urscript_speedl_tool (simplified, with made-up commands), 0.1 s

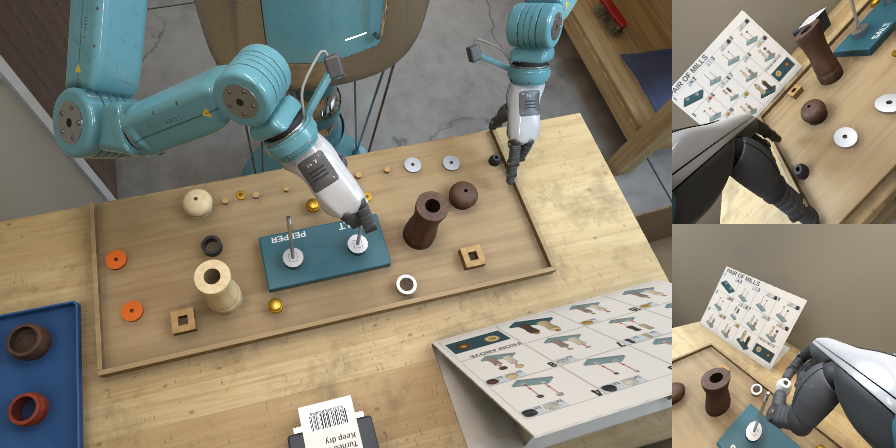R 56 606 300, 38 91 16, 42 -2 -91, 8, tips 18 30 106, 18 62 108, 6 44 67. L 333 769 495, 0 100 -2, -13 2 99, 73, tips 15 13 123, 15 -106 124, 6 -44 74. Base. Camera 819, 3 91 41, 100 -4 0

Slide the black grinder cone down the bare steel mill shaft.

right: speedl(in_tool([0.029, -0.021, 0.057, 0.00, 0.00, 0.00]), a=5)
right: rq_move(241)
right: set_thumb([0.000, 0.000, 0.000])
right: set_index([0.000, 0.000, 0.000])
right: set_middle([0.000, 0.000, 0.000])
left: speedl(in_tool([0.000, 0.000, 0.000, 0.00, 0.00, 0.00]), a=5)
left: rq_move(97)
left: set_thumb([0.000, -0.060, 0.009])
left: set_index([0.000, 0.076, 0.010])
left: set_middle([0.000, 0.000, 0.000])
set_base([0.000, 0.000, 0.00])
